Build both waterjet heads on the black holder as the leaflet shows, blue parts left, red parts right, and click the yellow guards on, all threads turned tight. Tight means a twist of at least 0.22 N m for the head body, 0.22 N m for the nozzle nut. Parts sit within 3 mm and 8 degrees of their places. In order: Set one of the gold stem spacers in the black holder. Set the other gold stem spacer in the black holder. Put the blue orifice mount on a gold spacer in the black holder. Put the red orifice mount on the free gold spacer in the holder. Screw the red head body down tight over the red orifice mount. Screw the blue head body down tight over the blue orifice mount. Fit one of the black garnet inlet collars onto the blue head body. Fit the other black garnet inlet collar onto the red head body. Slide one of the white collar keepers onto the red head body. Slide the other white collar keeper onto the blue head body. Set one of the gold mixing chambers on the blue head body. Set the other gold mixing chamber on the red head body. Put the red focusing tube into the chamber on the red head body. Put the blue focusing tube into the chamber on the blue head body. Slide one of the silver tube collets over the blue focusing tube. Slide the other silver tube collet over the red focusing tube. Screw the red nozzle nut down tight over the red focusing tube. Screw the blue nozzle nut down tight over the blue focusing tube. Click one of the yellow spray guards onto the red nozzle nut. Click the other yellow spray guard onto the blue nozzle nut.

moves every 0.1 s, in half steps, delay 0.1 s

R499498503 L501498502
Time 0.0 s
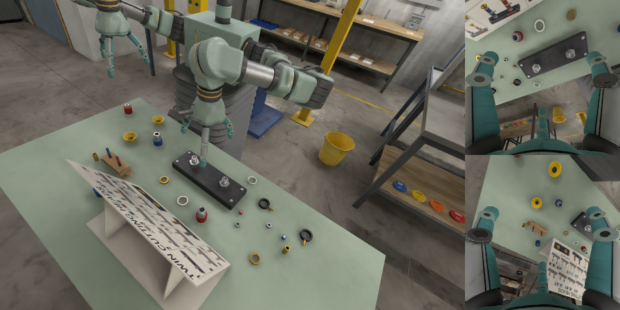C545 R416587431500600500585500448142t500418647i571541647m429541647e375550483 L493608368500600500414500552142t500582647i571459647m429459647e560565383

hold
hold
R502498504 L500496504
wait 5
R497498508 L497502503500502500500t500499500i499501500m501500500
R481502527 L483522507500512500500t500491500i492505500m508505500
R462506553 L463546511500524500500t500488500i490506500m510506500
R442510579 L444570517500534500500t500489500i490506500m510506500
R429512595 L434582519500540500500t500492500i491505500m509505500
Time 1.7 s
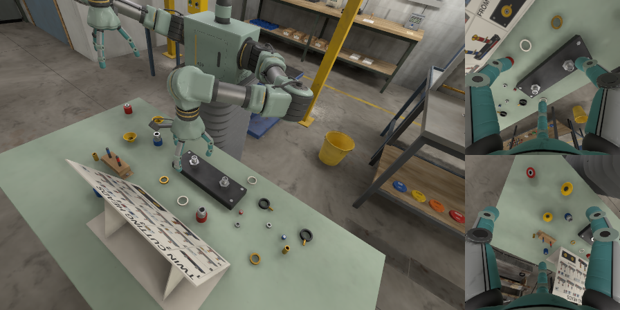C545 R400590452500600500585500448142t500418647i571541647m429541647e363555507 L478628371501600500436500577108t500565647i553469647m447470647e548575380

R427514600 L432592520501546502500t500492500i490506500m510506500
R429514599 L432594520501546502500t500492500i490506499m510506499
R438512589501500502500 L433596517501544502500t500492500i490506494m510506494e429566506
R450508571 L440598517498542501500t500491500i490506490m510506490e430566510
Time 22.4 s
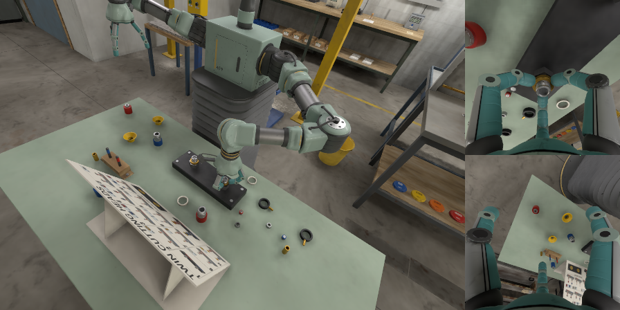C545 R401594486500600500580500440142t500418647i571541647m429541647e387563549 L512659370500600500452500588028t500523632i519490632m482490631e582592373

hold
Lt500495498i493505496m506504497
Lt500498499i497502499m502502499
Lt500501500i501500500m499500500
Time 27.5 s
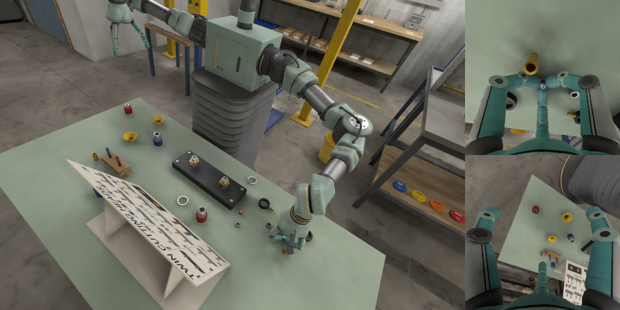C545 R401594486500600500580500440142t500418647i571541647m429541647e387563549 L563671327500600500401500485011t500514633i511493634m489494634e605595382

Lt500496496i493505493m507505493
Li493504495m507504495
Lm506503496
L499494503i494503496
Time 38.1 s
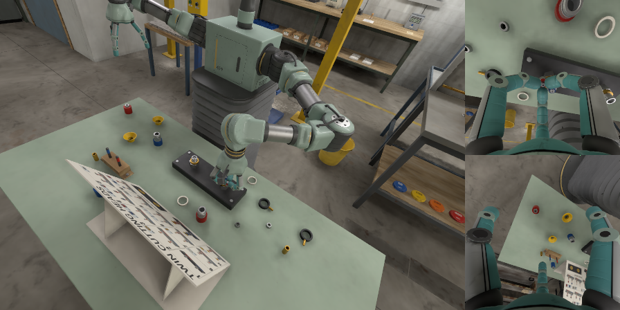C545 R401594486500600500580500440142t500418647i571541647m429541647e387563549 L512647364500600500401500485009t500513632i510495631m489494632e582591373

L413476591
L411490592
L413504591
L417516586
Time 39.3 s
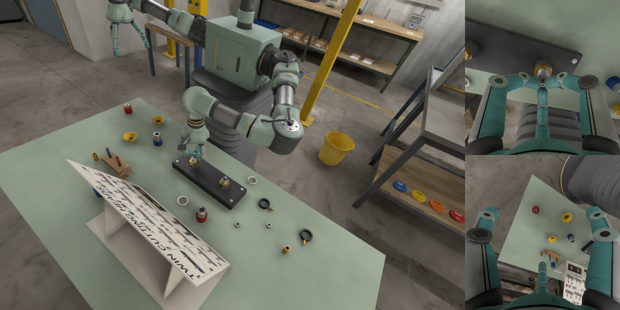C545 R401594486500600500580500440142t500418647i571541647m429541647e387563549 L482650394500600500401500485009t500513632i510495631m489494632e549596371

L501510497
L503512496t500496497i496502498
L504510498
L504510500t500495497
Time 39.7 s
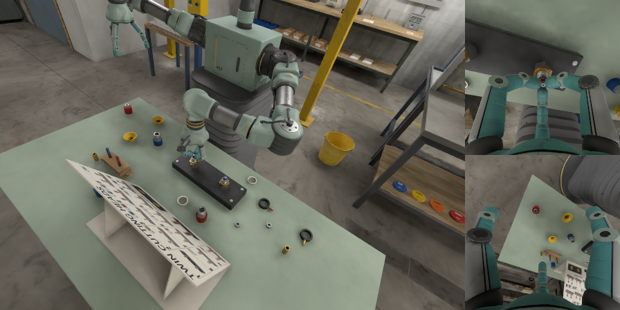C545 R400594486500600500580500440142t500418647i571541647m429541647e387563549 L482652393500600500401500485009t500513632i510494632m490494632e549597371

L503508501
L503508501i495503497m506503496
Lt500495497i494503496
Lm506504496
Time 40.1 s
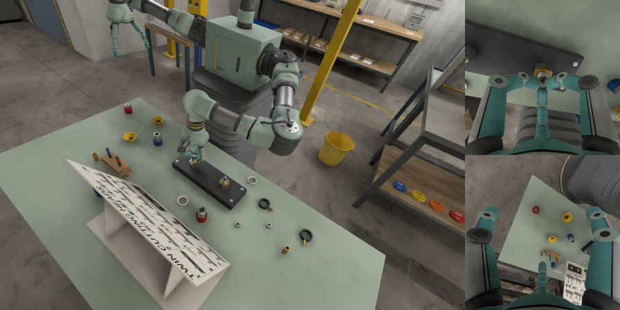C545 R401594486500600500580500440142t500418647i571541647m429541647e387563549 L482653393499600500401499484009t500513632i510494632m490494632e549598371

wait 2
L504500503
L504492503
L503486501
L503482501
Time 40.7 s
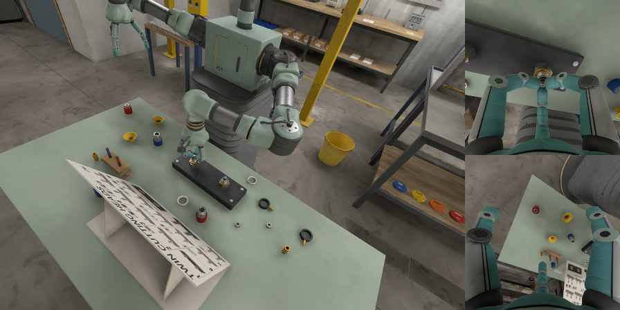C545 R400595486500600500580500440142t500418647i571541647m429541647e387563549 L482653393500600500401500485009t500513632i510494632m490494632e549598371

L503484501
hold
hold
hold
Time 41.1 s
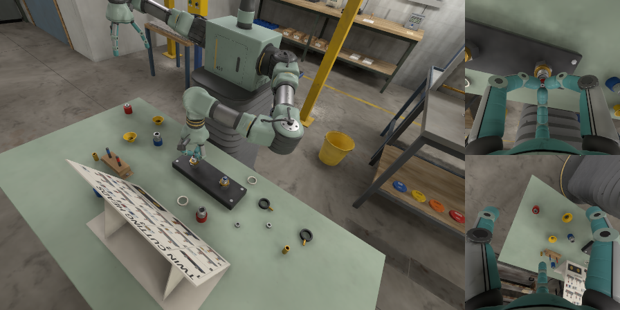C545 R400594486500600500580500440142t500418647i571541647m429541647e387563549 L482650393500600500401500485009t500512632i510494632m489494632e549596371

L502500499
L500502500
L501506502
L501506502
L503504501
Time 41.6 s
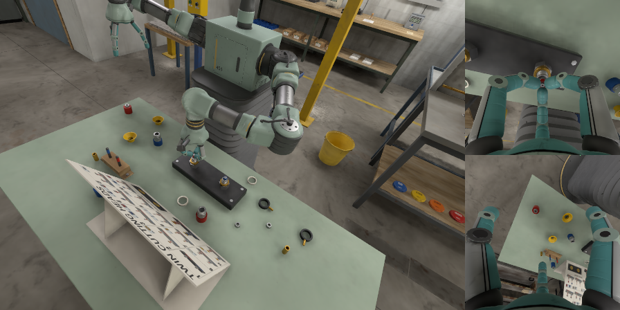C545 R400594486500600500580500440142t500418647i571541647m429541647e387563549 L482651393500600500401500485009t500512632i510494632m489494632e549597371

Li494505496m507503495
hold
hold
Lt500498499i497502498m503502498
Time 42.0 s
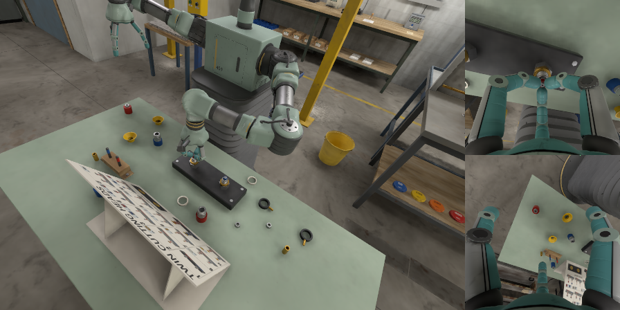C545 R400594486500600500580500440142t500418647i571541647m429541647e387563549 L482652393500600500401500485009t500512632i511495632m490493632e549597371

Lt500500499i500499500m500501500
Lt500502500i501498500m498500500
L503494501t500503500i502498500m497499500
L503480501t500505500i505497500m495497500
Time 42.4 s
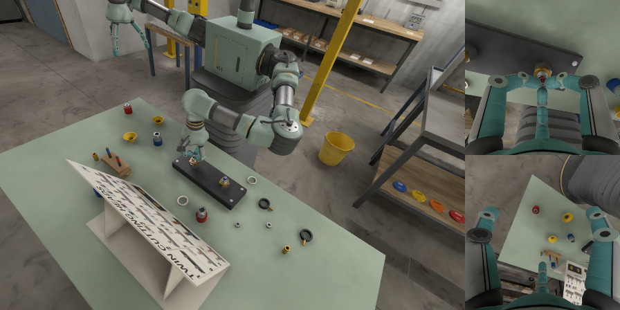C545 R400594486500600500580500440142t500418647i571541647m429541647e387563549 L482652393500600500401500485010t500513631i511494632m489493632e549597371

L503466501t500508501i508496500m492496501
L503468501i507496500
hold
Lt500502500m498499500
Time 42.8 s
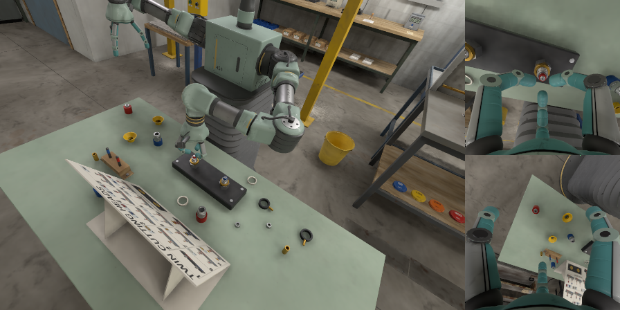C545 R400594486500600500580500440142t500418647i571541647m429541647e387563549 L482647393500600500401500485026t500521632i518490632m482490633e549594371

Lt500501500
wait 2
Le497482499
Le501462497
Le496444497
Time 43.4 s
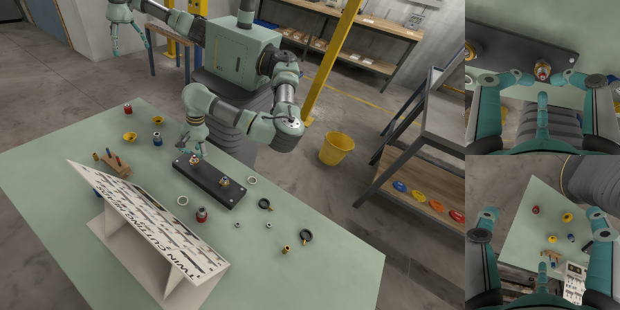C545 R400594486500600500580500440142t500418647i571541647m429541647e387563549 L482647393500600500401500485029t500522632i520489632m481489633e548593371

Le495442498
Re500502496 Le496444500
Le492440502
L503496501500500500500
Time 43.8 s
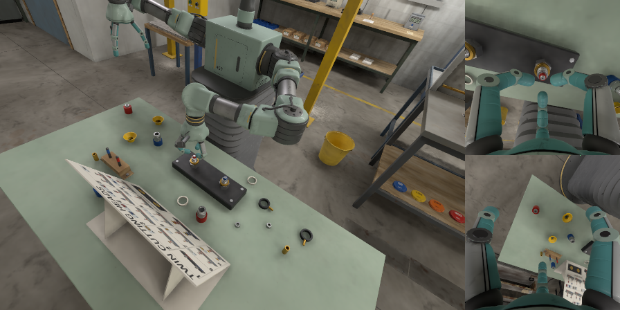C545 R400595486500600500580500440142t500418647i571541647m429541647e387563549 L482647393500600500401500485029t500522632i520489632m481489633e548585370

Le496474502
hold
hold
hold
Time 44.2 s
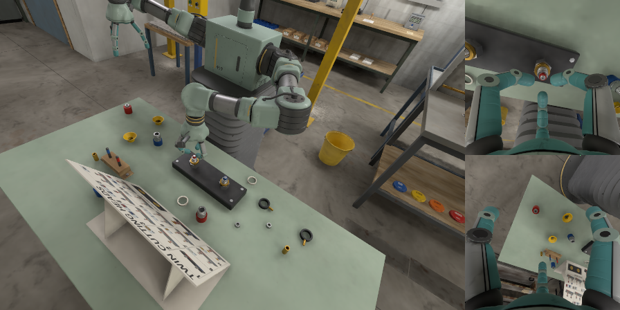C545 R400595486500600500580500440142t500418647i571541647m429541647e387563549 L482648393500600500401500485029t500522632i520489632m481489633e548578371

hold
L512498480500476500500t500504500i503498500m496498500
L522498456500452500500t500509500i508495500m492495500
L531498431500426500500
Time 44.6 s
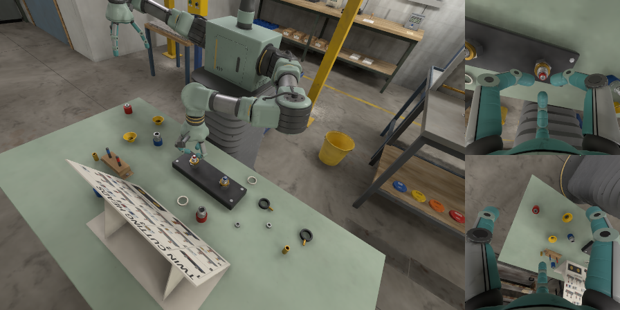C545 R400594486500600500580500440142t500418647i571541647m429541647e387563549 L482647392500600500402500482030t500523632i520489632m480489633e548578370

L536498419500412500500
L540498414500404500500i502499500
L541496412500400500500
L541496412500400500500
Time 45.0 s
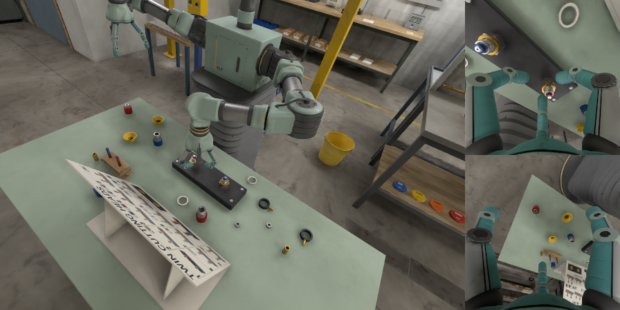C545 R400594486500600500580500440142t500418647i571541647m429541647e387563549 L488647379500600500424500435047t500531632i527484632m473484633e557580370

L539496413500400500500
L538498411500402500500
L535502410500402500500
L522514406500406500500
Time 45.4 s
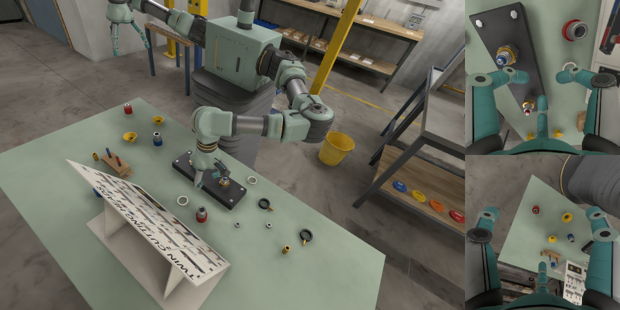C545 R401594486500600500580500440142t500418647i571541647m429541647e387563549 L494647362500600500477500403047t500532632i527484632m473484633e565582370

L507526405499412498500
L490534419499432498500
L481534440497456499500
L485524467498478501500
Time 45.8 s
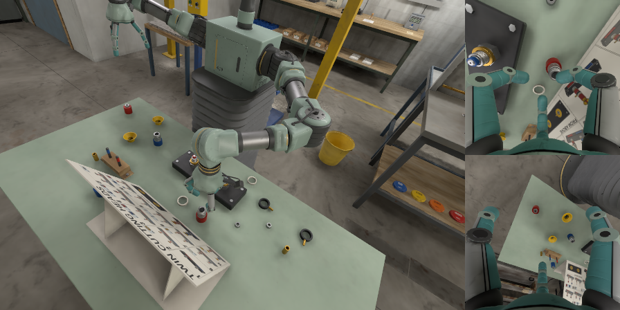C545 R401594486500600500580500440142t500418647i571541647m429541647e387563549 L496651345500600501531501405047t500532632i527484632m473484633e562587370

hold
hold
hold
hold
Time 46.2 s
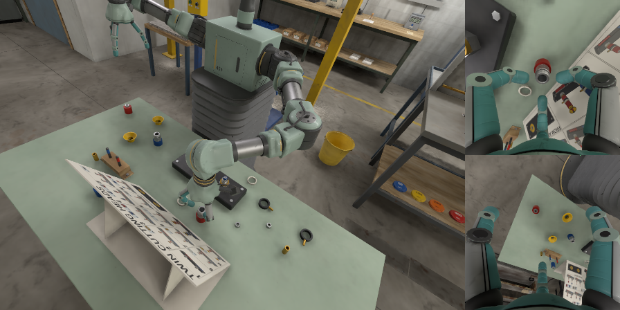C545 R400594486500600500580500440142t500418647i571541647m429541647e387563549 L494655341500600501540500409047t500532632i527484632m473484633e559589370

L500514500
L500530500
L501542502
L503544501
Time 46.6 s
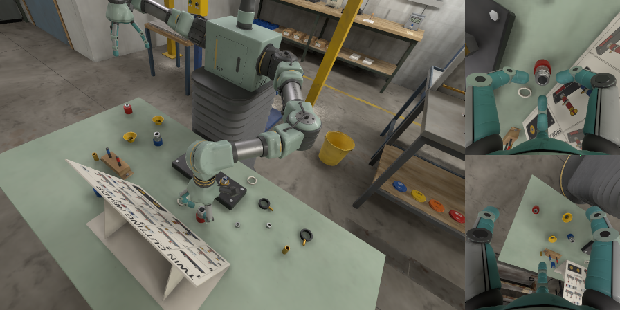C545 R401594486500600500580500440142t500418647i571541647m429541647e387563549 L494657341500600500540500408047t500532632i527484632m473484633e559590370

L503546501
L503546501
L503538501
L503530501
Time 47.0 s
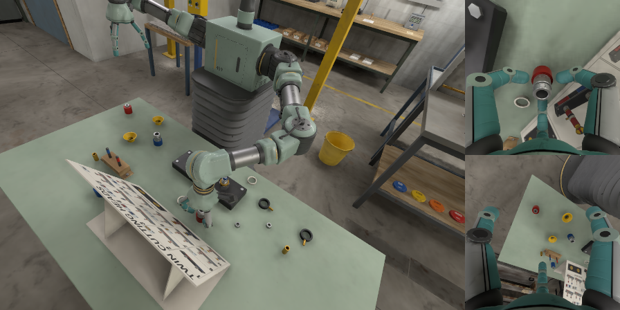C545 R401594486500600500580500440142t500418647i571541647m429541647e387563549 L494666341500600500540500408047t500532632i527484632m473484633e558595370

L502518504
hold
L501498502
hold
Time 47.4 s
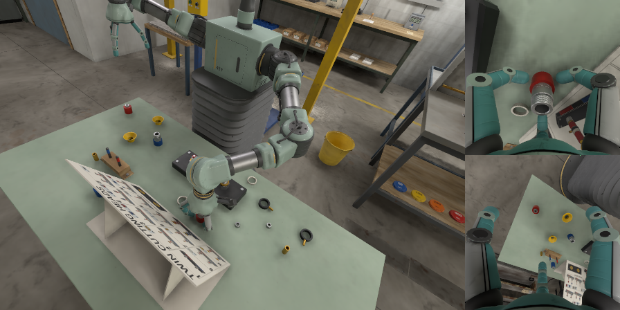C545 R401594486500600500580500440142t500418647i571541647m429541647e387563549 L494670341500600500540500408047t500532632i527484632m473484633e557598370

hold
Lt500496500i496502500m504503500
hold
Li496502500m504503500
Lt500494500i496502500m505502500
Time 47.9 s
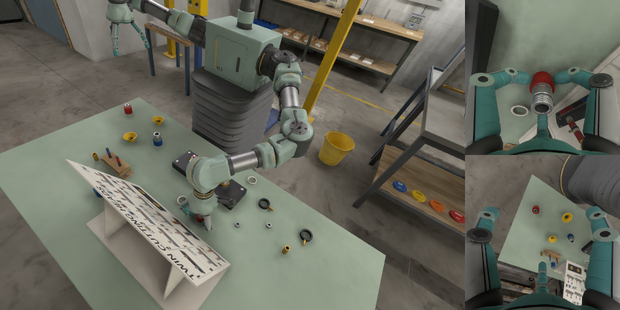C545 R401594486500600500580500440142t500418647i571541647m429541647e387563549 L494670341500600500540500408040t500528632i524486632m476486633e557598370

Li496503500m505502500
Li496503500m501500500
Lt500499499i497502498m504502498
Lt500493496i489506493m512507493
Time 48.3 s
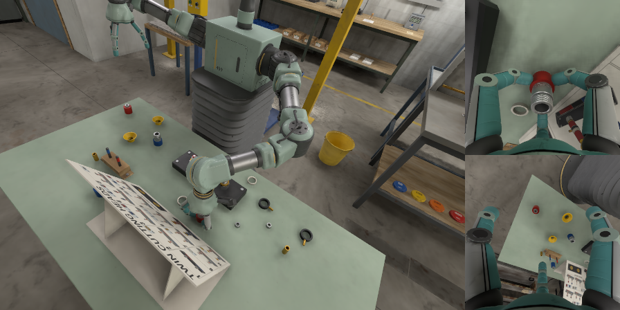C545 R401594486500600500580500440142t500418647i571541647m429541647e387563549 L494670341500600500540500408034t500524633i522488633m478487633e557598370

Lt500490493i484509489m517510488
L503494501m516509489
L503476501i485508491
L501458502m515508491
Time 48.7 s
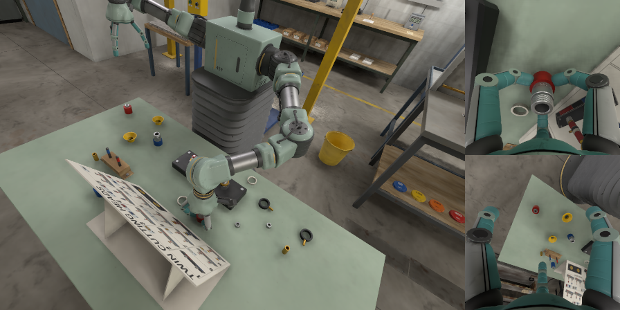C545 R400594486500600500580500440142t500418647i571541647m429541647e387563549 L494670341500600500540500408032t500524632i521489632m479489632e557598370

L501444502
L502444504
L503460501t500489494i483509489m517509489
Lt500487493i481510487m519511487
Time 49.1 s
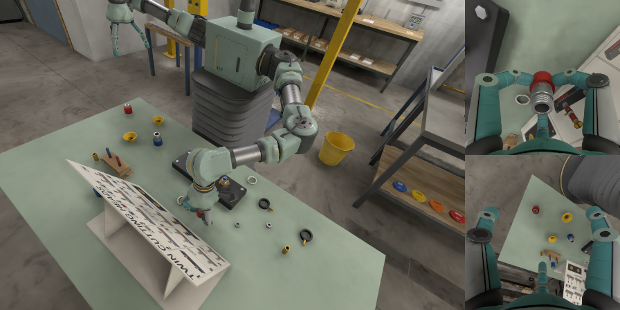C545 R401594486500600500580500440142t500418647i571541647m429541647e387563549 L494661341500600500540500408032t500524632i521489632m480488632e558593370

Lt500486491i479511485m520512485
L501496502
hold
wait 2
L496482530500482500500
